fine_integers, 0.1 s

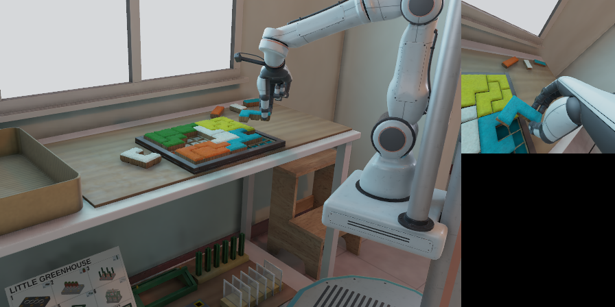R 510 -71 107, 1 -1 -100, 40 -92 1, 28, tips 21 43 176, 34 92 178, 9 92 177, -14 60 80, -31 60 73. Base. Camera -190 1336 570, 47 -80 -37, -85 -52 4
51031,-7075,10655,30686,6346,162,2808,2128,4253,17638,3395,9197,17796,920,9184,17743,-1412,6021,7958,-3132,5961,7260,0,0,0

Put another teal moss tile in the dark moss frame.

49900,-5916,10513,31185,3794,-127,1311,2322,6233,17054,3244,8114,17495,817,8205,17360,-1429,6053,7915,-3079,5958,7263,9,14,0
